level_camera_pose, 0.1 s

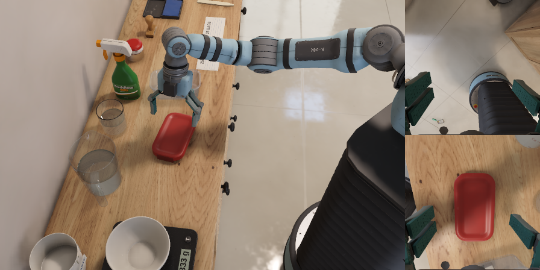R -93 892 722, -7 97 -23, -96 0 29, 114. L 262 926 59, 0 100 0, -61 0 79, 120. Camera 991, -1 80 59, 100 2 0
R477723431493597477404500529114 L565732265500600500439500579120

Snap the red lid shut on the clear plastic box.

R476724431493597477404500529114 L565731265
